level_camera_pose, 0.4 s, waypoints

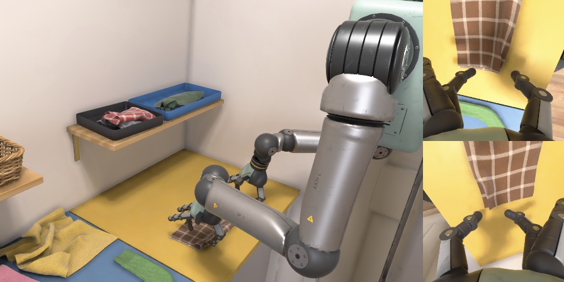R 176 691 1074, -16 98 14, -75 -21 62, 41, tips 0 -30 145, 23 103 129, 0 28 146, -23 103 129. L 28 693 868, -8 96 25, 84 20 -50, 65, tips 0 42 145, 23 -103 129, 0 -40 147, -23 -103 129. Base. Camera 1549, 3 41 91, 100 -8 0
R544673519484598514425479562041t500500500i500500500m500500500r500500500 L507673467492596525584520450065t500500500i500500500m500500500r500500500 B500500500

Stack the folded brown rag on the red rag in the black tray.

R546665529484598514425479562041t500499500i500499500m500501500r500499500 L507667475490599513599511490065t500501500i500501501
